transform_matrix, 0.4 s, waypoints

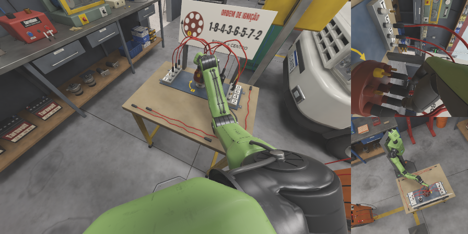R 707 -406 182, 39 -75 -54, 90 44 4, 8, tips 15 30 124, 15 64 125, 7 43 69, -10 40 62. Base. Head -18 56. Camera 118 -22 599, 53 -17 -83, -31 -95 0
matrix: -0.211 0.896 0.390 0.707 0.497 0.442 -0.747 -0.406 -0.842 0.037 -0.538 0.182; gripper: 0.008; thumb: 0.015 0.030 0.124; index: 0.015 0.064 0.125; middle: 0.007 0.043 0.069; ring: -0.010 0.040 0.062
base: 0.000 0.000 0.000
head: -0.315 0.977

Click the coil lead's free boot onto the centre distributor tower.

matrix: -0.211 0.896 0.390 0.707 0.497 0.442 -0.747 -0.407 -0.842 0.037 -0.539 0.182; gripper: 0.004; thumb: 0.015 0.035 0.124; index: 0.015 0.061 0.125; middle: 0.006 0.043 0.075; ring: -0.010 0.040 0.066
